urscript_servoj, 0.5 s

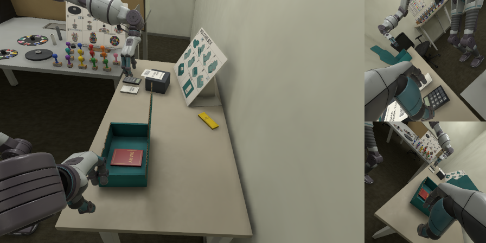R joints 75 64 -56 99 104 -67 -72, 672 -321 896, 17 1 -99, -4 100 0, 50, tips 22 23 153, 29 93 154, 6 93 154. L joints 70 69 -58 88 114 -72 -96, 630 442 824, 11 -3 -99, 17 99 -1, 72, tips 21 -12 153, 30 -104 155, 6 -104 155. Torso joints 462. Base. Camera 836 -572 1384, 9 74 -67, 99 -2 11
servoj([1.3138, 1.1147, -0.9769, 1.7263, 1.8226, -1.1608, -1.2649]) # right
rq_move(148) # right
set_thumb([0.022, 0.023, 0.153]) # right
set_index([0.029, 0.093, 0.154]) # right
set_middle([0.006, 0.093, 0.154]) # right
servoj([1.2224, 1.2015, -1.0060, 1.5394, 1.9876, -1.2625, -1.6699]) # left
rq_move(101) # left
set_thumb([0.021, -0.012, 0.153]) # left
set_index([0.030, -0.104, 0.155]) # left
set_middle([0.006, -0.104, 0.155]) # left
set_torso([0.462])
set_base([0.000, 0.000, 0.0000])

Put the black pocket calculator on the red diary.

servoj([1.3138, 1.1131, -0.9768, 1.7233, 1.8237, -1.1614, -1.2666]) # right
servoj([1.2129, 1.1046, -1.0371, 1.4146, 1.9328, -1.3244, -1.6478]) # left
rq_move(113) # left
set_thumb([0.021, -0.016, 0.153]) # left
set_index([0.030, -0.102, 0.155]) # left
set_middle([0.006, -0.103, 0.155]) # left
set_base([0.000, 0.000, 0.0001])
